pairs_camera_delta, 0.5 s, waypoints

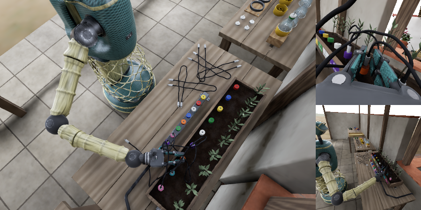R 111 260 942, 100 -3 -5, 1 91 -41, 21. Camera 1100, -5 -41 -91

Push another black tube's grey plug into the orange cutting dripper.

position x=+4 y=-11 z=-18 rotation rx=+0.3 ry=-0.4 rz=+0.3 grip=+1
